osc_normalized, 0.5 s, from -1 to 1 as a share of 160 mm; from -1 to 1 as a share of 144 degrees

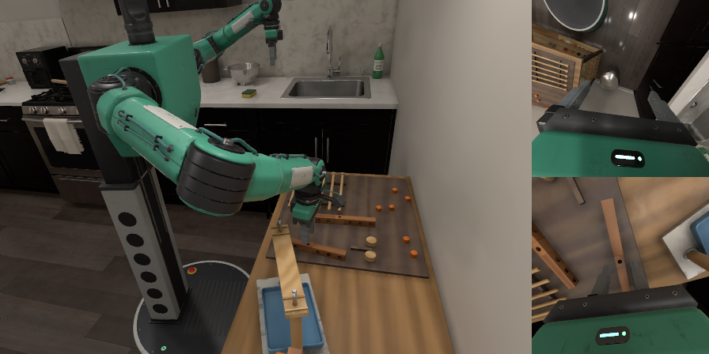R 503 -228 893, 0 0 -100, -34 -94 0, 36. L 382 503 1239, 0 0 -100, 0 100 0, 110. Base. Camera 485 -936 1504, -11 86 -51, 99 8 -8

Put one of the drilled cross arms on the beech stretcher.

[-0.005, 0.010, -0.242, -0.003, -0.003, 0.003, 0.34, 0.000, 0.000, 0.000, 0.000, 0.000, 0.000, -1.00, 0.000, 0.000, 0.000]
